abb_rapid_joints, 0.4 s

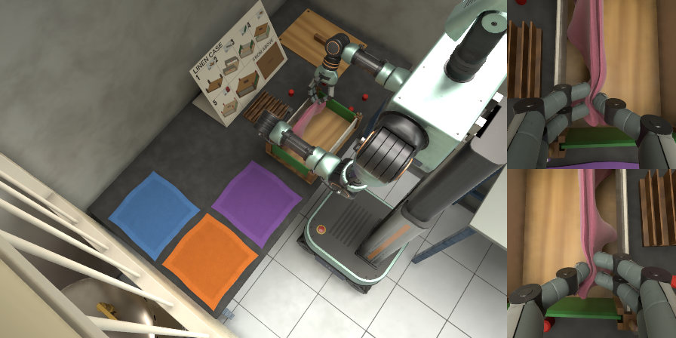R joints 4 -5 86 22 -95 1, 420 -98 929, -9 45 -89, 100 4 -8, 3, tips 0 -10 143, 12 10 144, -12 10 144. L joints 4 -7 86 20 -95 0, 421 84 929, -9 -45 -89, -100 4 8, 1, tips 0 10 143, 12 -9 145, -12 -9 145. Torso joints 933. Base. Camera 39 710 2368, 25 -28 -93, -78 -63 -2
T_ROB_R: MoveAbsJ [4.3,-5.3,86.1,21.6,-95.2,0.7], vmax, fine, tool0;
T_ROB_R: g_MoveTo 3.0;
T_ROB_R: Set_thumb [0.0,-10.1,143.1];
T_ROB_R: Set_index [11.5,9.9,144.4];
T_ROB_R: Set_middle [-11.5,10.1,144.3];
T_ROB_L: MoveAbsJ [4.4,-7.4,85.6,19.7,-94.8,0.5], vmax, fine, tool0;
T_ROB_L: g_MoveTo 1.2;
T_ROB_L: Set_thumb [0.0,9.6,143.4];
T_ROB_L: Set_index [11.5,-8.9,145.0];
T_ROB_L: Set_middle [-11.5,-8.6,144.9];
Set_torso [933.0];
Set_base [0.0,0.0,0.0];

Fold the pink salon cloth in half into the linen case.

T_ROB_R: MoveAbsJ [1.1,-5.4,88.6,21.4,-94.7,0.1], vmax, fine, tool0;
T_ROB_R: g_MoveTo 0.0;
T_ROB_R: Set_thumb [0.0,9.9,132.0];
T_ROB_R: Set_index [11.5,-4.9,137.9];
T_ROB_R: Set_middle [-11.5,-4.3,138.1];
T_ROB_L: MoveAbsJ [1.1,-7.6,88.2,19.3,-94.3,-0.2], vmax, fine, tool0;
T_ROB_L: g_MoveTo 0.0;
T_ROB_L: Set_thumb [0.0,-10.6,132.2];
T_ROB_L: Set_index [11.5,6.4,137.0];
T_ROB_L: Set_middle [-11.5,7.1,137.8];
Set_base [0.0,0.1,0.0];
